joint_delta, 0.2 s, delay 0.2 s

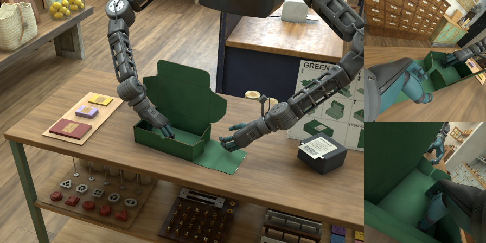R joints 58 28 -95 70 -69 41 107, 493 -54 855, -1 3 -100, -7 100 3, 94, tips 13 -10 123, 21 99 126, 5 99 124, -12 102 122. L joints 28 64 -74 99 129 -20 -1, 396 179 906, -31 -80 -51, -93 15 33, 42, tips 15 -19 125, 21 -75 125, 4 -76 125, -13 -76 121. Torso joints 510. Base. Camera 1488 665 1776, -70 -44 -57, -53 85 1

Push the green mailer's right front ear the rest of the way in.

R492495496490500500496485t502507502i500499500m499501501r500500500 L497470520466500498478499t500500500i500500500m500500500r500500500 T499 B500500500
